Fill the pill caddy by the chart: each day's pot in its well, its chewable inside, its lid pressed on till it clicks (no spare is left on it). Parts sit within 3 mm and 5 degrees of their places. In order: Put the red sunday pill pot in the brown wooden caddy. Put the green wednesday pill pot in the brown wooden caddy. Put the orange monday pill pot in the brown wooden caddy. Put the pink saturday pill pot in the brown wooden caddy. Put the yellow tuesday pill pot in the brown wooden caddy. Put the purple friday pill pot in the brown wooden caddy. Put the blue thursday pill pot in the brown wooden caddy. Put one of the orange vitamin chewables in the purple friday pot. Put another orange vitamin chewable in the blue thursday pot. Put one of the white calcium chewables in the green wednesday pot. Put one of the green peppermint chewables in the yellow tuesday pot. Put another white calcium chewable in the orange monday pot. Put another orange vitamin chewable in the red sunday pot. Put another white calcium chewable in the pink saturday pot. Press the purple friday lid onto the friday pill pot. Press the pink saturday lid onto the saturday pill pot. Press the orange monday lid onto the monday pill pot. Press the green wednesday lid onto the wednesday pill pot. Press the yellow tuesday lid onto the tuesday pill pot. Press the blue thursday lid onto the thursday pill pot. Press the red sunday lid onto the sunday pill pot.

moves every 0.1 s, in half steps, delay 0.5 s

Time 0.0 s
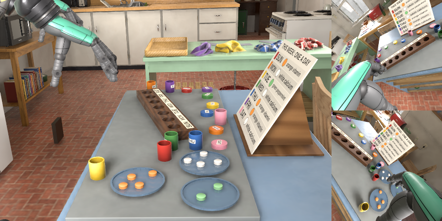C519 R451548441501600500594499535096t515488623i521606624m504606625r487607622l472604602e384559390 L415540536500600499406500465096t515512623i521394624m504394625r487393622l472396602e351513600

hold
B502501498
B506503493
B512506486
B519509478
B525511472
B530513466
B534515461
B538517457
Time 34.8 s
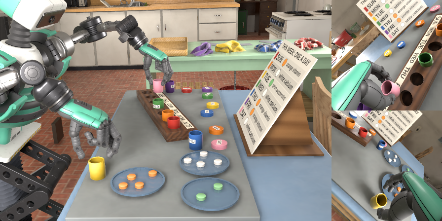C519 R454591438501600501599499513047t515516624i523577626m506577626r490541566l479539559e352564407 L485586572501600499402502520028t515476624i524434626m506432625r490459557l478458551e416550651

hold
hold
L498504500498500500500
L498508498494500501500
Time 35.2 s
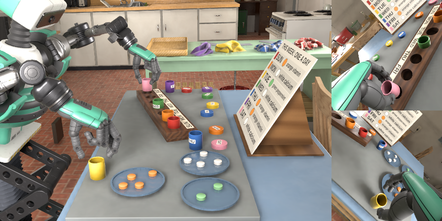C519 R453591438501600501599499513047t515516624i523577626m506577626r490541566l479539559e352564407 L476588582501600499402501520028t515476624i524434626m506432625r490458556l478458551e403556656

L498518500
L500524500
L500518500
hold
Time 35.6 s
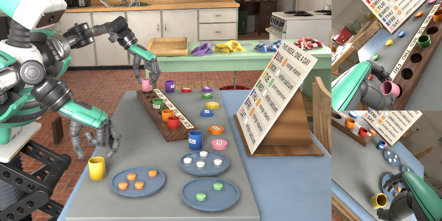C519 R453591438501600501599499513047t515516624i523577626m506577626r490541566l479539559e352564407 L476588582500600499402500520028t514477624i524434626m506432625r490457556l478458551e403556656

hold
hold
R500522498t500505500i500494500m500495500 L500508500t501492499i499504499m500503499
R500540498 L500516500t501500500i500501500m500501500
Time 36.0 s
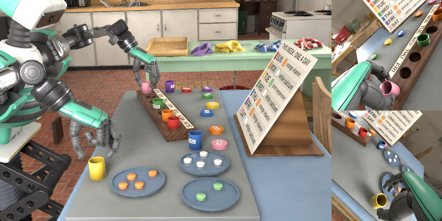C519 R453591438501600501599499513047t515516624i523577626m506577626r490541566l479539559e352564407 L476592582500600497402501520028t514477624i524434626m506432625r490457556l478458551e401557657

R500536498t500505500i500494500m500494500 L498514500t500501500i500499500m500499500
R500518498t500504500i500493500m500494500 Lt500501500i500498500m500498500
R500506500t500504500i500493500m500494500 Lt500501500i500497500m500497500
R500502500t500504500i500493500m500494500 L500496500t500502500i500497500m500497500
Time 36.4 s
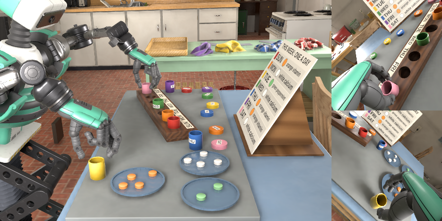C519 R453591438501600501599499513047t515516624i523577626m506577626r490541566l479539559e352564407 L476593582500600497402501520028t514477624i524434626m506432625r490457556l478458551e401557657

Rt500499500i500499499m500494500 L502480502t500508500i500489500m500492500r500500503l500500502
Rt501504499i500496499m500498499 L509462507502498500500t500506500i500491500r500501504l500501503
Rt501513498i499492498m500496498r500500498l500500498 L529462530502494500500t500503500r500502507l501503504
R500494500t502518496i499491498m500495497r500500497 L549472552502494500500l501502505
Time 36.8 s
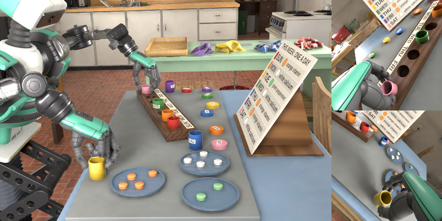C519 R454597438501600501599499513034t515521624i523570626m506571626r490541566l479539559e350563408 L475595582500600497402501520032t515479625i524432626m506431625r490457556l478458551e401558657

R503458506l501500497 L562486565502494500500i499500499r500500504l500500503
R507424515i499490498m500493498r500500497 L564496567502494500500r500500502l500500503
R520422544r500500497l501501497 L562502567502494500500r500500502
R532444573t501517496i498489497m500492497 L558506563502494500500l500500502
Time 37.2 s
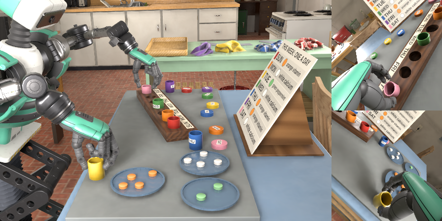C519 R454598438501600500599499513031t515520625i524567626m506566626r490541566l479539559e350563408 L476591583500600497402501520045t515484625i524423626m506424625r490458558l478459553e402557657

R540468593t502520495i498488496r500500497l500500498 L542514547502494500500r500500502l500500502e506496499
R545484599t502522494i498487496m499491496l500500498 L526522526r500501501e502498502
R545494603i498488496r500501497l500500498 L509514509e500500502
R545500603l500501498 L502508502
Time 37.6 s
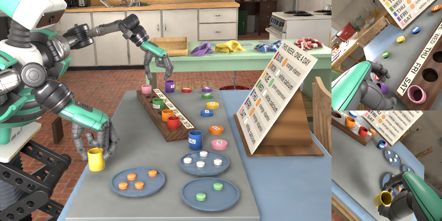C519 R454590439501600500599499513028t515523624i524566626m506566625r490540563l479539557e353563407 L488588594500600498401500516047t515484625i524422625m506422625r490459564l478460557e403557657

R545500603500500500500r500501498
R543500603e627482533
R543500603r500501498l500501499
R545498601
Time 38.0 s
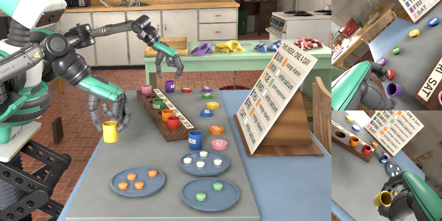C519 R462582457501600500599499513028t514523624i525565626m507566625r490540560l479540554e374560402 L497590604499600499401499512047t515484625i523422625m506422625r490459566l478461560e404556656

R545500601
R543500601
R543502603e589484577
R543504603e579484581
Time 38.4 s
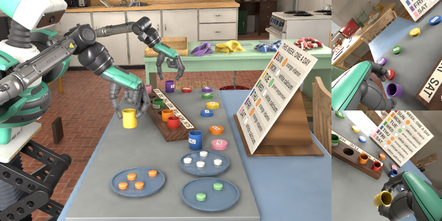C519 R472582478500600501599500513028t514523624i524566626m506566625r490541558l479541552e402558406 L497591604500600499401500512047t515484625i523422625m506422625r490460566l478461560e404557656

R543508599e570490584
R540516589e557496579
R527528560
R512536527 L498500500
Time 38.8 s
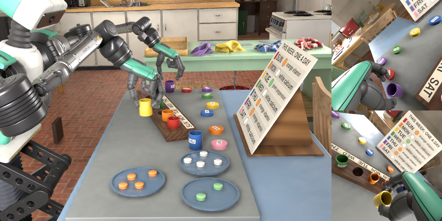C519 R481582499500600500599500513028t514523624i524566626m506566625r490542556l478541551e425555419 L497591604500600499401500512047t515484625i523422625m506422625r490460566l478461560e404557656

R503524506
R500510498
R500500498
Rt504521494i498487496m500492497r499501499
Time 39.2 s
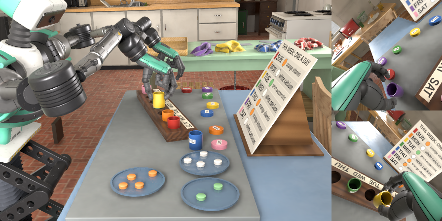C519 R490583519500600500599500513028t514523624i524566626m506566625r490542556l478541551e440552436 L497591605500600499401500512047t515484625i523422625m506422625r490460566l478461560e404557656

R500500500
R500502500504500500500
R502508500508500501500
R502516500
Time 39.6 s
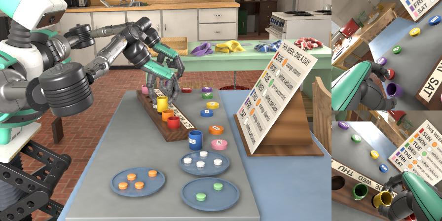C519 R492589523500600501599499513028t514523624i524566626m506566625r490542556l478541551e442555439 L497591604500600499401500512047t515484625i523422625m506422625r490460566l478461560e404557656

R500524500
R498518500
hold
hold
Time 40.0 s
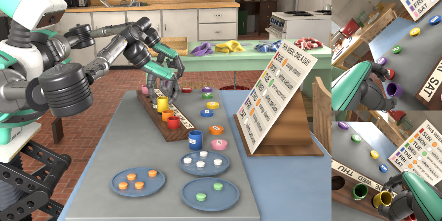C519 R492589523501600501599499513028t515523624i525565626m506565625r490543556l478541551e442555439 L497591605500600499401500512047t515484625i523422625m506422625r490460566l478461560e404557656

hold
hold
R500508500t501511498i499493498m500496499 L500518500t500495500i500505500m501505500
R500516500t501500500i500499500m500499500 L498536500502500500500
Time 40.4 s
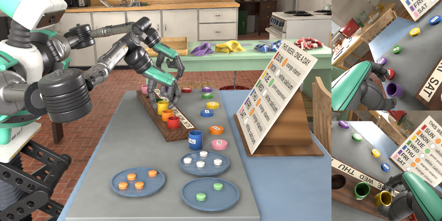C519 R492593523500600504599500513028t515523624i525566626m506565625r490543556l478541551e441557437 L497591605500600499401500512047t515484625i523422625m506422625r490460566l478461560e404557656

R500514500t500499500i500501500m500501500 L498534500t500495500m500505500
Rt500499500i500502500m500502500 L500516500t500495500i500504500m500505500
Rt500499500i500503500m500503500 L500506500t500495500i500504500m500505500
R502496496t500498500i500503500m500503500 Lm500505500
R508474477t500492500i499511500m500509500r500499504l500500502 Lt500500499i500504500m500502500
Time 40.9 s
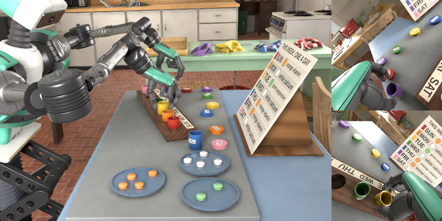C519 R492593523500600504599499513028t515523624i525566626m506566625r490543556l478541551e441558437 L497592605500600499401500512045t515483625i523423625m506423625r490460566l478461560e404557656

R518452454t500493500m500509500l500499503 Lt500499500i500499501m500501500
R530456427498500498500t500496500i499507499r500498507l501498506e470484460 Lt501491498i500502500m500503499r500500499l500500499
R536478409t500501500e462492451 L498494500t502482496i500505498m500507497r500500497l501500497
R541492398r500500503l500500503 L500474500t502478494i499509497m499510496
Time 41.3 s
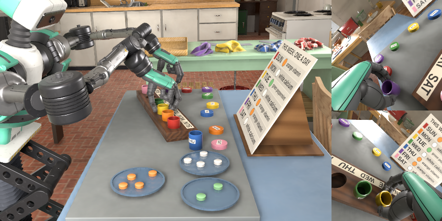C519 R492595523500600504599500513033t515520624i525568626m506568625r490543556l478541551e441559437 L497597605500600500401500512033t515477625i523429625m506430625r490460566l478461560e403558656

R541498398498500500500r500500502l500500502 L500450496t501480495r500500497
R541498398r500500502l500500502 L490432475i499509498r500500497l501500497
R539500398498500500500r500499503 L476428452m500510497
R539502398r500500502 L464444427r500500497e521474488
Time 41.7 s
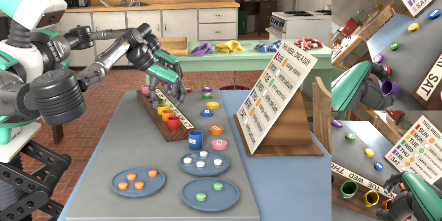C519 R496588515500600504599499513049t515514624i524578626m506577625r490541560l478540554e438556432 L497597605500600500401500512031t515477624i523430626m506431625r490460566l478461560e403558656

R538506406498500498500r500500501 L456468409r500500497l500500498e525472488
R528512429 L453488402e531472485
R516520458 L453500402r500499498l500500498e540474478
R508514481 L456510405e542474476
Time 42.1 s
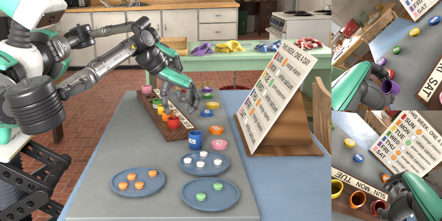C519 R504587494501600502599499513048t515515624i524578625m506577625r490541564l478540558e429558423 L496589603500600500401500512028t515474624i524430625m506431625r490460562l479461557e405556656

R501506494498502500500 L458518413
L471528442498500500500r499499499l500499499
L483534471
R500498502 L493526493
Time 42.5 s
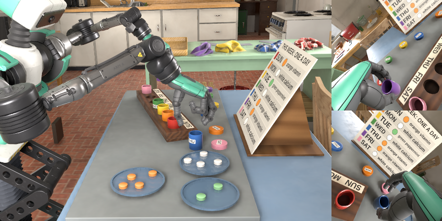C519 R511589475501600501599499513047t515516624i524578625m506578625r490541566l478540559e423560417 L488581586500600500401500512028t515474624i524430625m506431625r491460559l479461554e410551653

Lt500487497i499506499m500507498r500499499l500499499
hold
Lr500499499l500499499
Lr500498499
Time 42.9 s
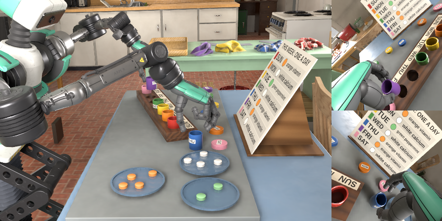C519 R512591472501600501599499512047t515516624i524578625m506578625r490541566l478540559e423560417 L480584569500600500401500512028t515474624i524430625m506431625r491459558l479460552e418547649

hold
L500502500502500500500
L500508500504500500500
L500516498504500500500
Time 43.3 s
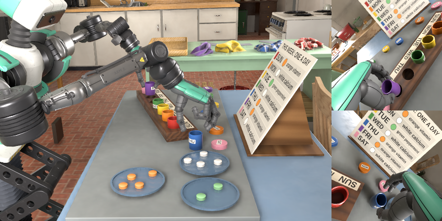C519 R513591472501600500599499512047t515516624i524578625m506578625r490541566l478540559e423560417 L479588568500600500401500512028t515474624i524430625m506431625r490458556l478459551e419548649

L500524500
L498522500
L498512500
hold
hold
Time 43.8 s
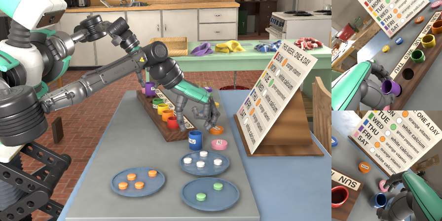C519 R513591472501600500599499512047t515516624i524578625m506578625r490541566l478540559e423560417 L479589568500600501401500512029t515474624i524430625m506431625r490457556l478458551e419548648

hold
R500522500500498500500t500505500i500495500m500495500 L500508500t500493499i499503500m500504499
R500540500 L500516500t499500500i500501500m500501500
R500538500t500505500m500495500 L500514500t500501500i500499500m500499500
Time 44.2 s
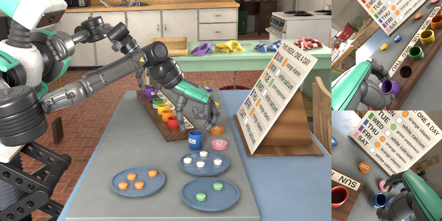C519 R513591472501600500599499512047t515516624i524578625m506578625r490541566l478540559e423560417 L479593568500600502401500512029t515474624i524430625m506431625r490457556l478458551e420549648

R500518500t500504500i500496500m500495500e496498496 Lt500501500i500498500m500498500
Rt499504500i500496500m500495500 Lt500501500i500497500m500497500
R498500500t499504500i500496500m500495500 L500494504t500502500i500497500m500497500
Rt500505500i500496500m500495500 L509464515t501508500i500493500m500493500r500502504l500501503e488488503
Rt500500499i500496500m501500500 L521436530t501507500i500495500e482484506
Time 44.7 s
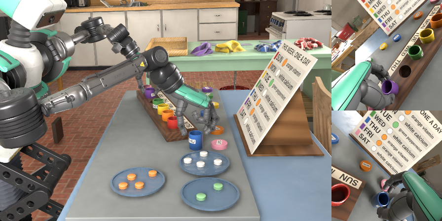C519 R513595472501600500599499513041t515519625i524575625m506574625r490541566l478540559e423562417 L479594567500600502401500512030t514476625i523430625m506431626r490457556l478458551e420550648

Rt500504499i500499500m500498499 L539432553r500502507l501502506e475492512
R500496500t501512497i499497499m500495498r500500498l501500499 L553450574r500500504e471504517
R500474500t502520495i499494498m499491497r500500497l501500497 L562466587498500500500r500500504l500500503
R500448504t502521495i499491498m500490497 L562474591l500500502
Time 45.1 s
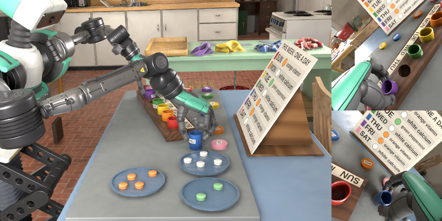C519 R513597472501600500599499513032t515522625i524570625m506569625r490541566l478540559e422562416 L479595568500600502401500512035t514477625i524427625m506428626r490457556l478458551e420550649

R494424519m500490496r500500497 L560478591r500500502l500500502
R485414539t501519495r500500497l501501498 L562478591
R476430566l501501498 L562480589r500501502
R468456589r500500497l500500498 L557484583498500500500l500500501
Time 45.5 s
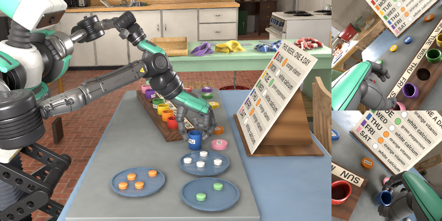C519 R512597472501600500599499513031t515523624i524569625m506568625r490541566l478540559e422562416 L486583578500600502401500512046t515484625i524422625m506422626r490459562l479461556e415548651

R463480604l500500498e535480535 L544492564
R461490606r500501497l500500498e538478541 L530502542
R461496606e540482547 L514502521
R461500606r500501498l500501498e541486551
